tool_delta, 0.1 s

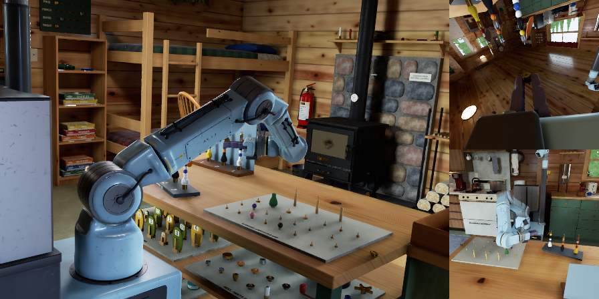R 25 262 1442, -99 3 13, -13 -1 -99, 11. Base. Camera 432, 1 19 98, 100 -6 0

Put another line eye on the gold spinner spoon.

R492474558480496499489 B500500500
